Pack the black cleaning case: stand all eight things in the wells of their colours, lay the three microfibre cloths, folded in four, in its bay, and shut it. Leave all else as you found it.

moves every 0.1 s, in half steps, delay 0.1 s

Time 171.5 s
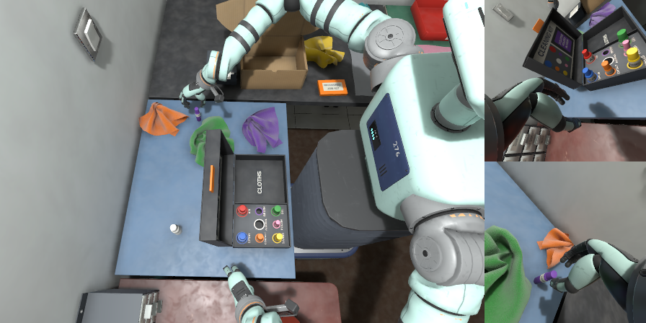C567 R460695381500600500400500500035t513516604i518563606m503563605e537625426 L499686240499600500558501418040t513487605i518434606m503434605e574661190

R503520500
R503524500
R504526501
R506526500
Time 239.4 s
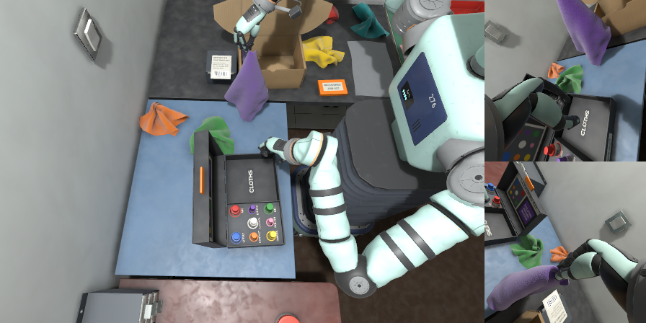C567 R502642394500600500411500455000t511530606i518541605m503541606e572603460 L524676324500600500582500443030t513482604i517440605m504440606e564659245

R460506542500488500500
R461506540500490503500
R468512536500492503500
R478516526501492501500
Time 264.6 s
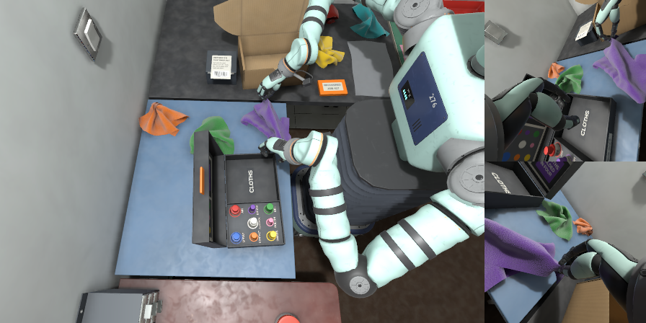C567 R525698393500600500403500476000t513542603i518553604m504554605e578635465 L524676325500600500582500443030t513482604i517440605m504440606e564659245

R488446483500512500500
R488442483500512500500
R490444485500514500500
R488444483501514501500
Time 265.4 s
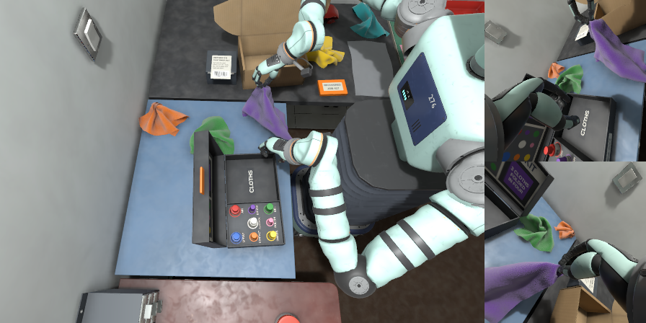C567 R520673386500600500400500497000t513542603i518553604m504554605e567624458 L524676324500600500582500443030t513482604i517440605m504440606e563659245

R487448476500520500500
R485448475500520500500
R485448472500522500500
R487450471500524500500t503521488
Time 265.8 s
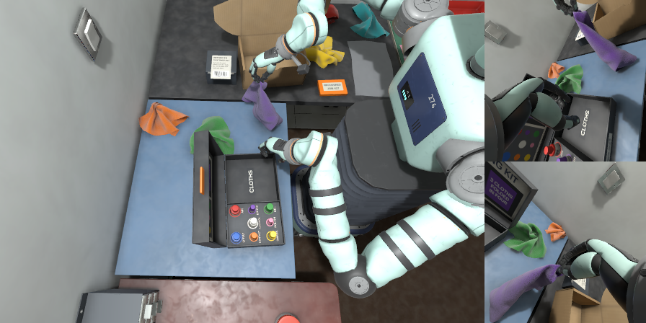C567 R516661381500600500401500511000t513542603i518553604m504553605e559616451 L524676324500600500582500443030t513482604i517440605m504440606e564659245

R487450471501522501500
R485448472501522501500
R485450472500522500500
R485456469500522500500
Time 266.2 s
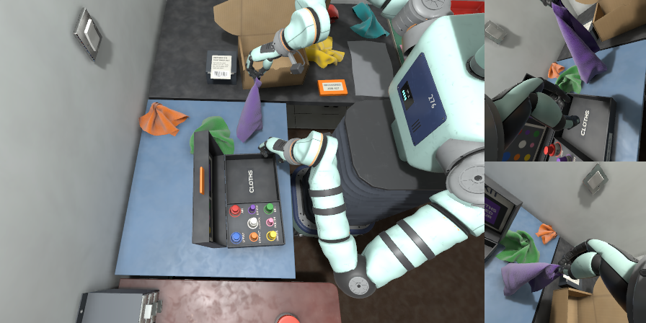C567 R512649375500600500404500529000t512543602i518552604m504551605e553606441 L524676324500600500582500443030t513482604i517440605m504440606e563659245

R484464468500522500500t504515491
R482476466500520500500m500495498
R484486468500516500500
R487494476499510501500t501492505i499502503m500498502
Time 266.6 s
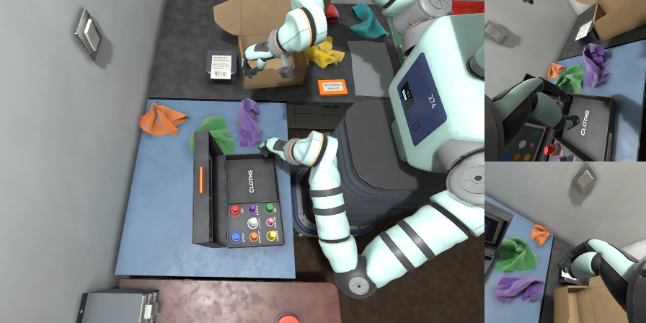C567 R508641367501600500411501546000t512549600i519549603m504549604e549596430 L524676324500600500582500443030t513482604i517440605m504440606e564659245

R493498485500506503500t501488505
Ri499500501m500497501
Ri499494500m500495500
Rt500495501m500494500
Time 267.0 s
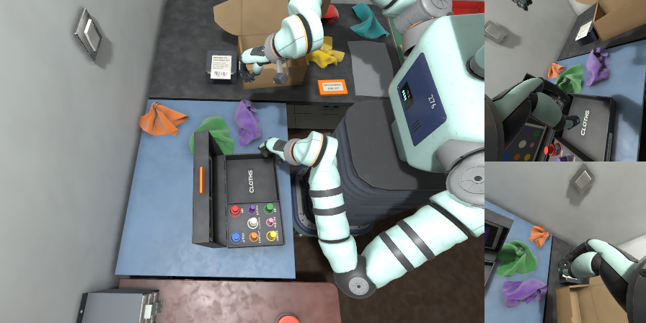C567 R506640364500600500413500550000t513540604i518551606m503547605e548594424 L524676324500600500582500443030t513482604i517440605m504440606e564659245

Ri500495500
Rt500501499i500494499m500499499
Rt500505498i500496498m500499498
Rm500499499
hold
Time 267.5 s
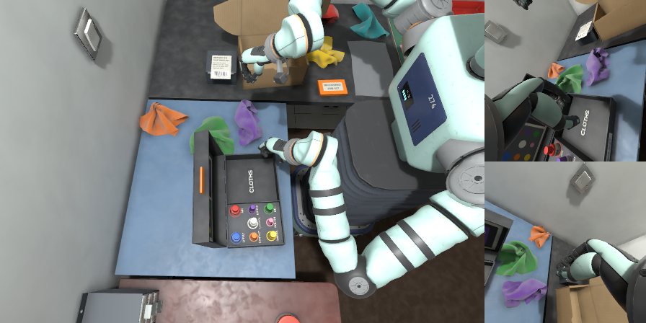C567 R506640364500600500413500549000t513537604i518545606m503543605e548594424 L524676324500600500582500443030t513482604i517440605m504440606e564659245

Rt501504499m500499500
R503504503500498500500t501501500i500499500m500502500
R504512507500494500500t500489501i500510501m500512501
R509526514500488500500t500475501i500520501m500524501
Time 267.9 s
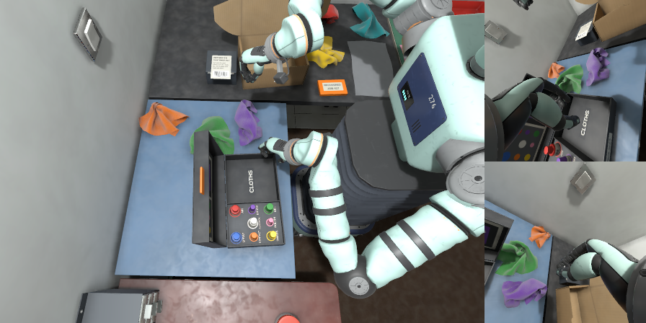C567 R506640364500600500413500549000t513537604i518546605m503543605e548595424 L524676324500600500582500443030t513482604i517440605m504440606e564659245

R513540524500482500500t500472500i500524500m500525500
R516554532500476500500
R518564536500470500500i500509499
R518568539500468500500
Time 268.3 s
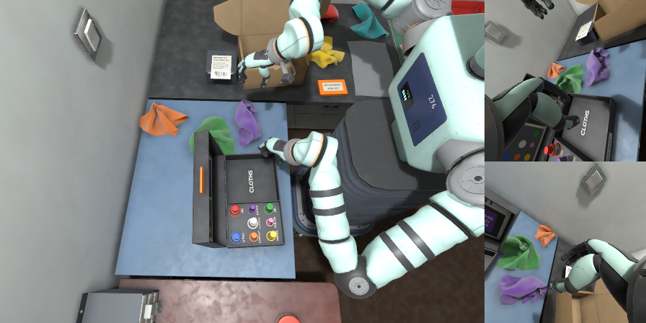C567 R508648369500600500407499537043t513513605i518568606m503568606e549603433 L524676324500600500582500443030t513482604i517440605m504440606e564659245

R519568541500468500500t500498500
R519570541499468499500
R518570539499468499500
R518568539500468500500
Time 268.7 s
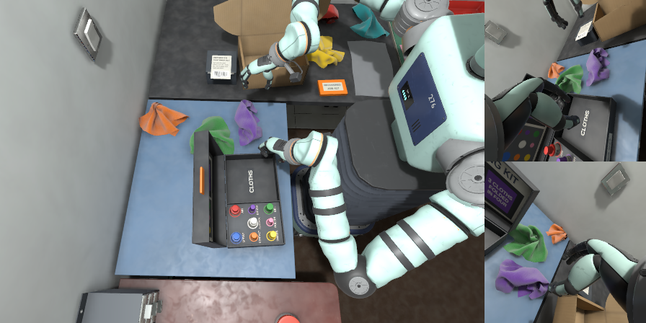C567 R512665379500600500400500509050t513508605i518571605m503571605e556617447 L524676324500600500582500443030t513482604i517440605m504440606e564659245

R519568538500468500500
R518566534500470500500
R512564528500472500500
R508560521500476500500
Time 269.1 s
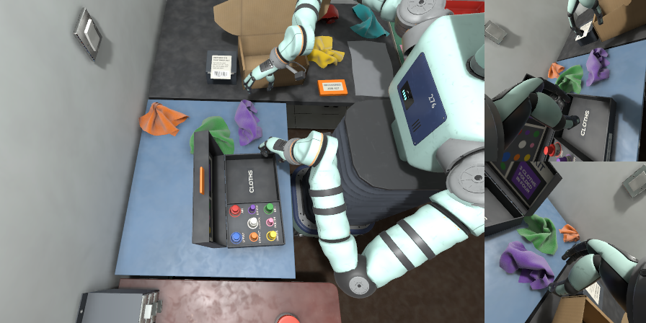C567 R515678386500600500401500488050t513508605i518571605m503571605e566627458 L524676324500600500582500443030t513482604i517440605m504440606e564659245

R505556513500480500500
R503552508500484500500
R502544507500486500500
R502534504499488501500
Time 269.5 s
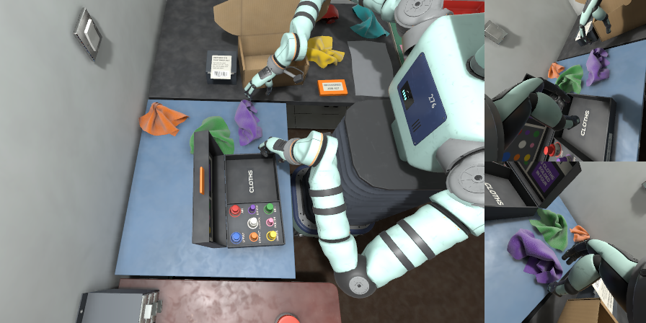C567 R516692390500600501405500470050t513508605i518571605m503571605e572633461 L524676324500600500582500443030t513482604i517440605m504440606e564659245

R503522503499494501500
R504512501500498500500
hold
R501502499
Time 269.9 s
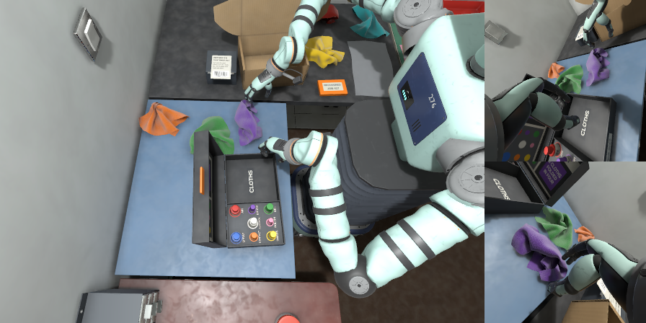C567 R516696391500600500406500466050t513508605i518571605m503571605e573635462 L524676325500600500582500443030t513482604i517440605m504440606e564659245

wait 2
R500502500500502500500t500502500i500498500m500498500
R500504500500506500500t500507500i500495500
R500506500500512503500t500502500i500498500
R500508500500518503500t500509499i500494499m500497499
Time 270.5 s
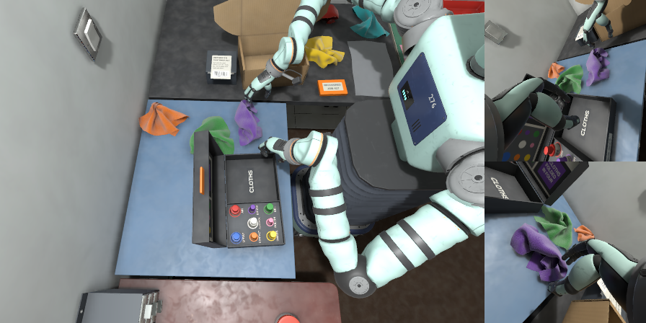C567 R516696391500600500406500467049t513509605i518570605m503570605e573636462 L524676324500600500582500443030t513482604i517440605m504440606e564659245

R500510500500524503500t500498500i500501500m500499500
R497510500500528503500m500501500
R497512500500530503500m500501500
R497514500500530503500m500501500
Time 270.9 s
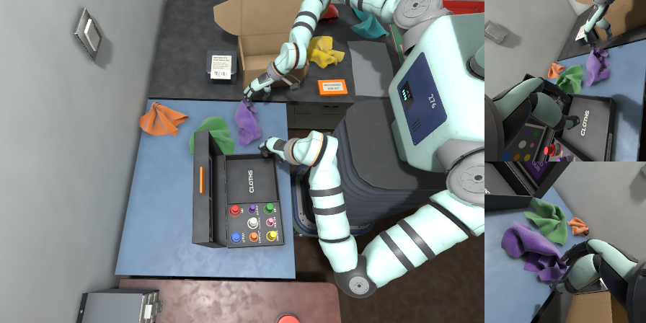C567 R515698391498600500401498485043t513512604i518567605m503568605e572640460 L524676324500600500582500443030t513482604i517440605m504440606e564659245

R499514499500530503500
R500512500502528504500
R499510501502526504500
R499510499500522503500
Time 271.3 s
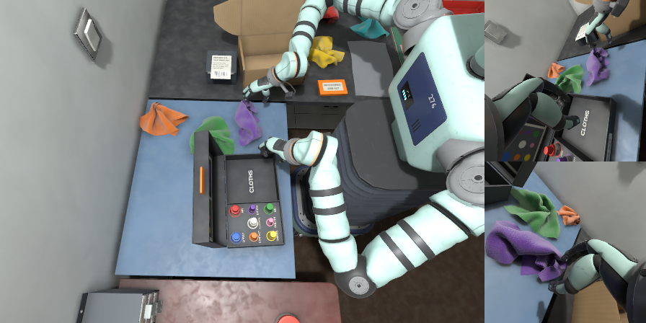C567 R514701391496600500400496505046t513510605i518568605m503569605e570645456 L524676324500600500582500443030t513482604i517440605m504440606e564659245

R501508499500514500500
R500504500500508500500
R500502500
hold
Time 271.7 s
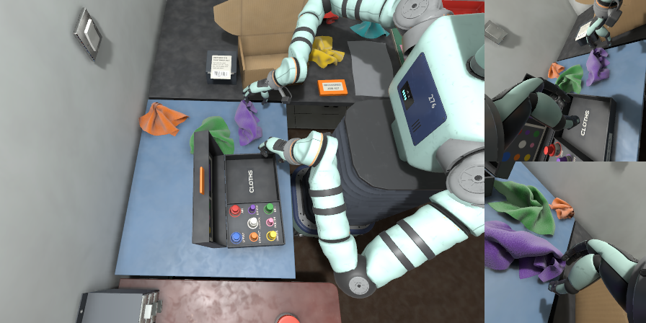C567 R513702391495600501402495520046t513510605i518568605m503569605e569648454 L524676324500600500582500443030t513482604i517440605m504440606e564659245

hold
R503504500
R503508500
R501512499
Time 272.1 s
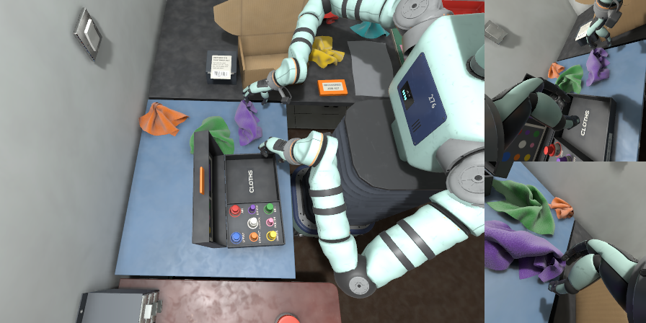C567 R514703391495600501402495520046t513510605i518568605m503569605e569648454 L524676324500600500582500443030t513482604i517440605m504440606e564659245

R501518499
R503524500
R503526500
R503526500
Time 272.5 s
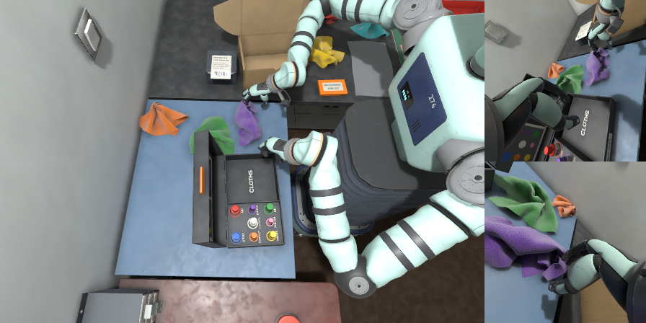C567 R514706391495600501402495520046t513510605i518568605m503569605e569650453 L524676324500600500582500443030t513482604i517440605m504440606e564659245

R501526499
R501526499
R503526500
R503524500
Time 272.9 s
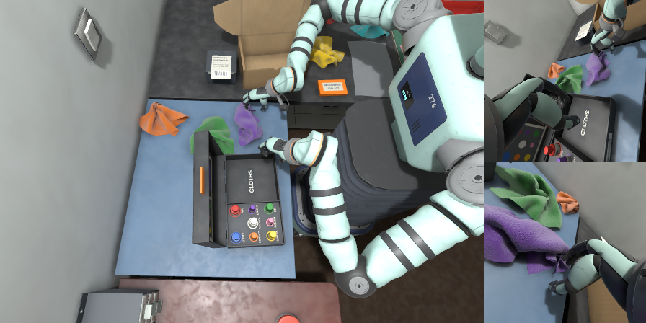C567 R514713391495600501402495520046t513510605i518568605m503569605e570654452 L524676324500600500582500443030t513482604i517440605m504440606e564659245

R501520499
R501514499e496500496
R503510500
hold
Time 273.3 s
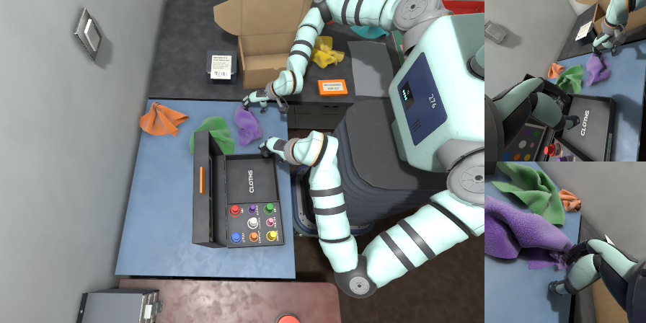C567 R514716391495600501402494520046t513510605i518568605m503569605e570655451 L524676324500600500582500443030t513482604i517440605m504440606e564659245

R501510499
hold
Rm501500501
hold
hold
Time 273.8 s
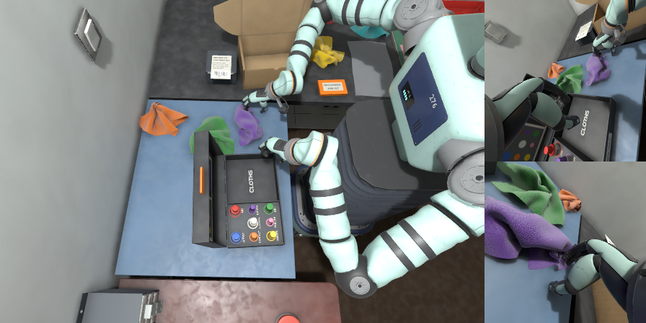C567 R514716391495600501402495520046t512510605i518568605m503569605e570655451 L524676324500600500582500443030t513482604i517440605m504440606e564659245

Rt500505500i500495500m500495500
hold
Ri500495500
Ri500495500m500496500
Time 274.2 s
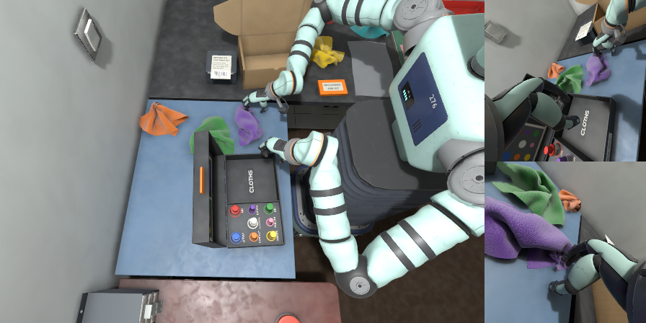C567 R513716391495600501402494520042t512511605i518566605m503566605e570655451 L524676324500600500582500443030t513482604i517440605m504440606e564659245

Rt501505500i500495500m500496501
Ri500495500m500496501
Rt501505500i500495500m500496501
R504510501t500505500i500495500m500495500
Rt500505500i500494500m500495500
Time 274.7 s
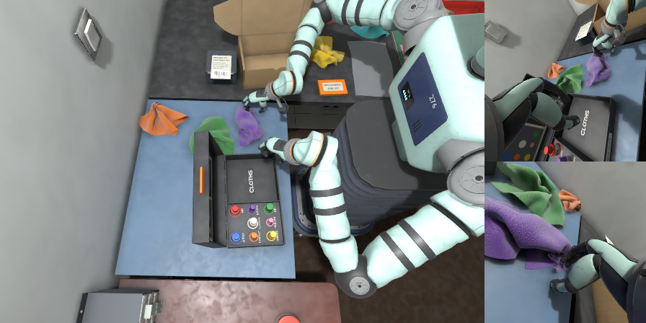C567 R513716391494600501402494520035t512515605i518562605m503562605e570655451 L524676324500600500582500443030t513482604i517440605m504440606e564659245

Rt500505500i500494500m500495500
Rt500505500i500494500m500495500
Rt500505500i500494500
Rt500505500i500493500m500496501
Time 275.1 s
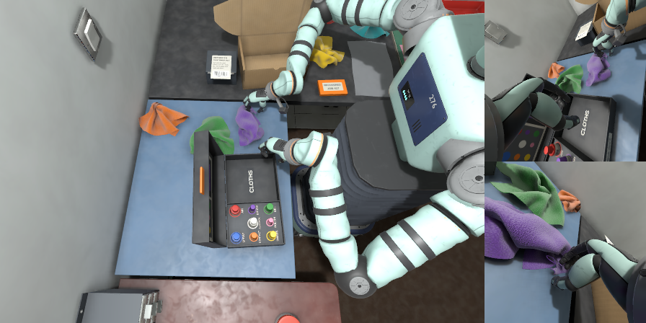C567 R513716391494600501402494520026t513519605i518558606m503558605e570655451 L524676324500600500582500443030t513482604i517440605m504440606e564659245

Rt500505500i500495500m500496501
Rt500505500i500498499m500496500
Rt500505500m500495500
Rt500505500m500495500
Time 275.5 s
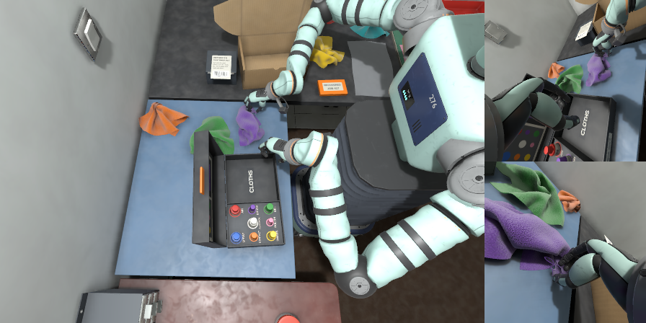C567 R513715391494600501402494520016t513525605i518554606m503554605e570655451 L524676324500600500582500443030t513482604i517440605m504440606e564659245

Rt500505500m500500501
Rt500506499m500501500
Rt500506499
Rt500506499i500501500
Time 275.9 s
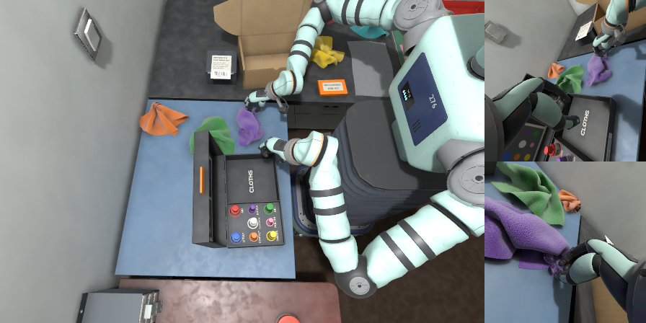C567 R513716391494600501402494520010t513531605i518553605m503552605e570655451 L524676324500600500582500443030t513482604i517440605m504440606e564659245

Rt500505500m500501501
Rt500505500
Rt500505500i500501501
Rt500507499
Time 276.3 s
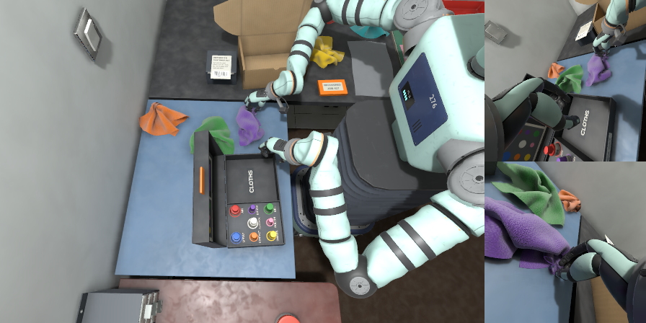C567 R514716391494600501402494520007t513534605i518554605m503553605e570655451 L524676324500600500582500443030t513482604i517440605m504440606e564659245

Rt500506498i500499500m500499500
Rt501512495i500494498m500496499
Rt501517493i499490497m501494498
Rt501516493
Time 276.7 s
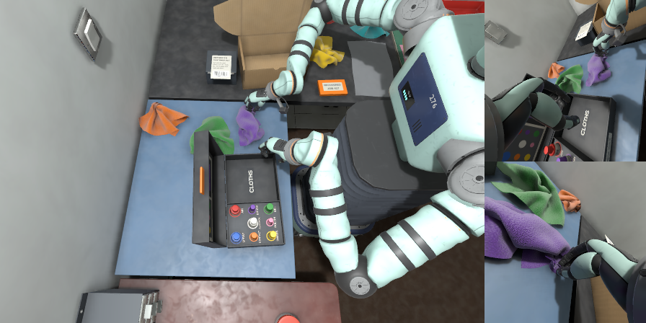C567 R513716391494600501402494520001t513539604i518553605m503552604e570655451 L524676324500600500582500443030t513482604i517440605m504440606e564659245

hold
Ri500491497m500496499
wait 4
R501508501
R501504501
R503498500
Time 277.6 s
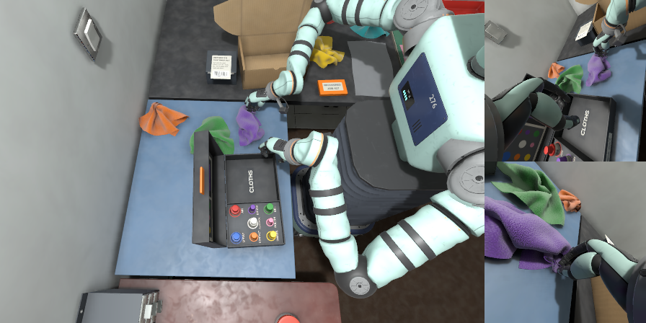C567 R513716391494600501402494520000t513540604i518553605m504549604e570655451 L524676324500600500582500443030t513482604i517440605m504440606e564659245

R503490500
R501480499
R501474499
R503472497
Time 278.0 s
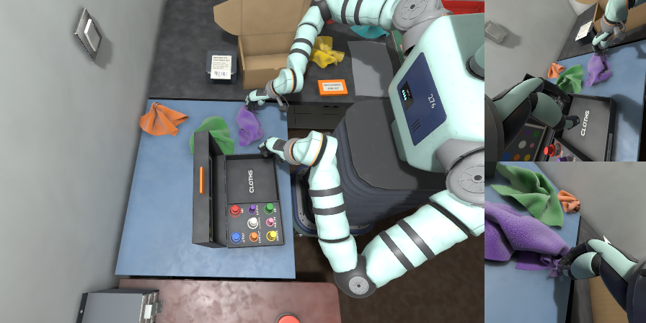C567 R513713391495600501402495520000t513542603i518553605m504549604e570654452 L524676325500600500582500443030t513482604i517440605m504440606e563659245

R504466493
R503462491
R501462490500498497500
R501464490e484474499
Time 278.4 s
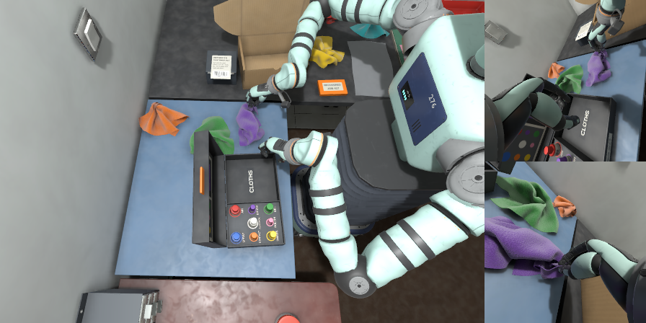C567 R514705390495600501402495520000t512542603i518553605m504548603e569651453 L524676324500600500582500443030t513482604i517440605m504440606e564659245

R504462490
R504460490500500497500
R504460490
R503462491500498497500
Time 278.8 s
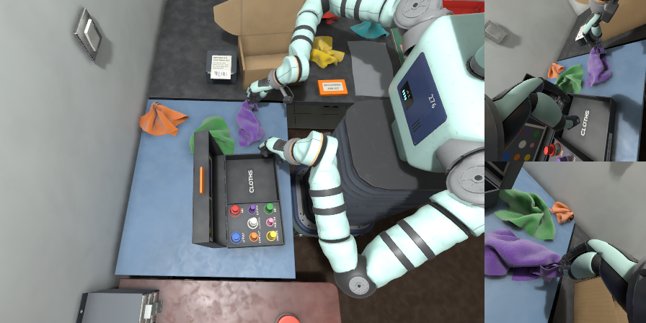C567 R514696388497600501402497519000t512543603i518553605m504548603e566646452 L524676324500600500582500443030t513482604i517440605m504440606e564659245

R501462490
R503462489
R504462490499498499500
R504460490
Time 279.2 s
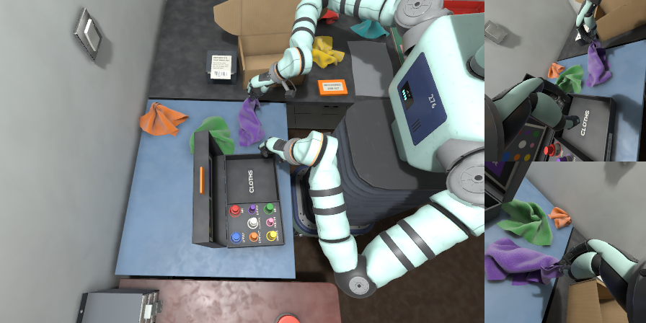C567 R514688386498600501402498519000t512543603i518553605m504548603e564642452 L524676324500600500582500443030t513482604i517440605m504440606e564659245

R503462491
R503468491500500497500
R503474491
R503482494
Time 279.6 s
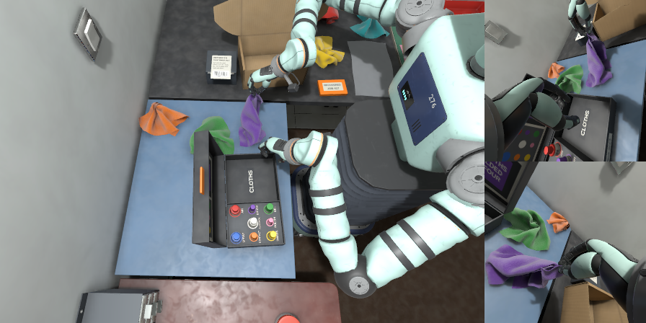C567 R515679384499600500402499518000t512543603i518553605m504548603e561637451 L524676324500600500582500443030t513482604i517440605m504440606e564659245

R503488497
R501496499
hold
hold
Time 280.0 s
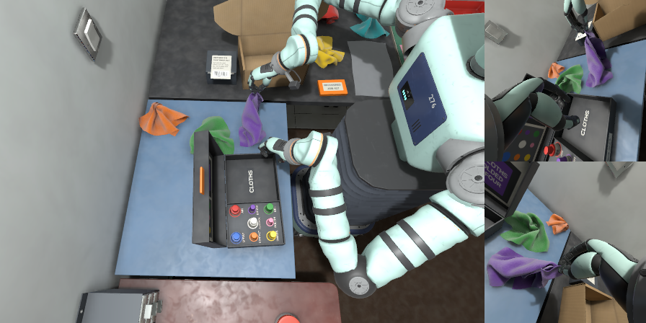C567 R515676383500600500402500518000t512543603i518553605m504548603e560635451 L524676324500600500582500443030t513482604i517440605m504440606e564659245

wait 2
R501498499
R503494497
R503488494
R501482493
